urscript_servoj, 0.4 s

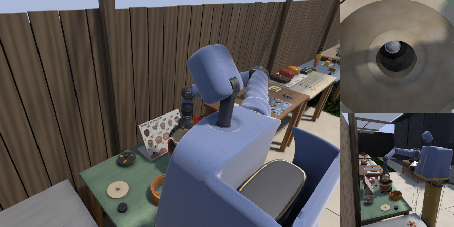R joints 102 68 -119 118 -73 -4 115, 599 -459 266, -1 0 -100, 91 40 0, 152, tips 0 -110 165, 15 106 168, -15 107 168. Torso joints 859. Base. Camera -228 479 1211, 62 -59 -51, -67 -74 3
servoj([1.7822, 1.1828, -2.0688, 2.0630, -1.2716, -0.0728, 2.0038])
rq_move(0)
set_thumb([0.000, -0.110, 0.165])
set_index([0.015, 0.106, 0.168])
set_middle([-0.015, 0.107, 0.168])
set_torso([0.859])
set_base([0.000, 0.000, 0.0000])

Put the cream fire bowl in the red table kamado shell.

servoj([1.7871, 1.2062, -2.0653, 2.0642, -1.2832, -0.0716, 1.9844])
set_thumb([0.000, -0.086, 0.177])
set_index([0.015, 0.087, 0.177])
set_middle([-0.015, 0.084, 0.179])
set_base([0.000, 0.000, -0.0001])
